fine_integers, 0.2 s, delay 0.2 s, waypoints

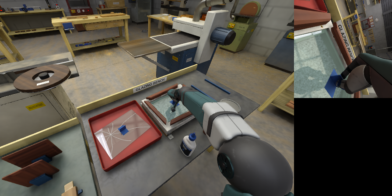R 431 622 82, 46 5 -89, 1 100 6, 0, tips 15 40 124, 17 51 125, 6 45 63. Base. Head 59 43. Camera -16 245 622, 38 62 -68, 85 -52 0
43130,62247,8171,338,26666,776,0,1511,4020,12359,1689,5114,12505,631,4507,6308,0,0,0,10239,7497

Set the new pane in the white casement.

42964,61978,7529,485,26426,1323,0,1926,7273,10529,2390,1823,10411,632,4512,6302,-23,0,-9,10236,7497
